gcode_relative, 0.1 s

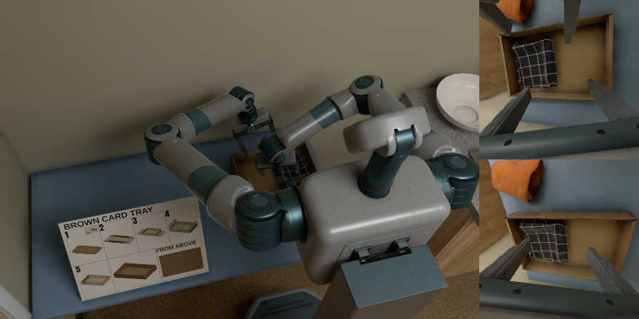R 486 19 130, 24 -26 -93, 22 95 -21, 108. L 598 58 143, -11 -30 -95, -7 95 -30, 109. Base. Camera -386 438 1550, 55 -17 -82, -24 -97 4

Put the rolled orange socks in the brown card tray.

T1 G91 G1 X-6.7 Y-5.8 Z-0.4 A1.5 B-0.1 C-3.2 S111.8
T2 G91 G1 X0.4 Y9.3 Z8.8 A0.8 B0.2 C1.7 S127.5
